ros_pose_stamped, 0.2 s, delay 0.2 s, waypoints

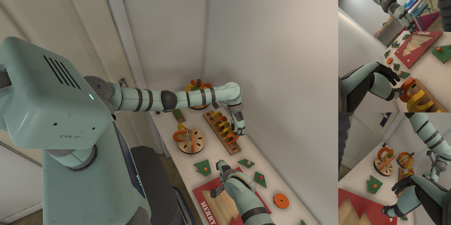R 358 -67 152, 0 0 -100, 34 94 0, 42, tips 13 12 105, 18 66 105, 3 67 105. L 536 80 148, 0 0 -100, 1 100 0, 15, tips 12 -26 104, 20 -53 105, 5 -53 105. Base. Camera 132 -233 936, 17 57 -80, 91 -41 -10
right_pose: {position: {x: 0.3581, y: -0.0668, z: 0.1519}, orientation: {x: -0.174, y: -0.985, z: 0.002, w: 0.001}}
right_gripper: {position: 0.0419}
right_thumb: {thumb_x: 0.0128, thumb_y: 0.0120, thumb_z: 0.1046}
right_index: {index_x: 0.0176, index_y: 0.0664, index_z: 0.1050}
right_middle: {middle_x: 0.0035, middle_y: 0.0667, middle_z: 0.1053}
left_pose: {position: {x: 0.5355, y: 0.0795, z: 0.1475}, orientation: {x: -0.003, y: -1.000, z: -0.001, w: 0.002}}
left_gripper: {position: 0.0152}
left_thumb: {thumb_x: 0.0124, thumb_y: -0.0255, thumb_z: 0.1042}
left_index: {index_x: 0.0199, index_y: -0.0532, index_z: 0.1050}
left_middle: {middle_x: 0.0050, middle_y: -0.0534, middle_z: 0.1049}
base: {forward: 0.0000, left: 0.0000, turn_left: 0.000}

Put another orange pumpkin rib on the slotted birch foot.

right_pose: {position: {x: 0.3583, y: -0.0670, z: 0.1518}, orientation: {x: -0.178, y: -0.984, z: -0.002, w: 0.006}}
right_gripper: {position: 0.0420}
right_thumb: {thumb_x: 0.0130, thumb_y: 0.0123, thumb_z: 0.1045}
right_middle: {middle_x: 0.0035, middle_y: 0.0668, middle_z: 0.1053}
left_pose: {position: {x: 0.5347, y: 0.0796, z: 0.1358}, orientation: {x: -0.005, y: -1.000, z: -0.001, w: 0.003}}
left_thumb: {thumb_x: 0.0121, thumb_y: -0.0259, thumb_z: 0.1041}
left_index: {index_x: 0.0199, index_y: -0.0530, index_z: 0.1050}
left_middle: {middle_x: 0.0050, middle_y: -0.0532, middle_z: 0.1049}
base: {forward: 0.0001, left: 0.0000, turn_left: 0.000}
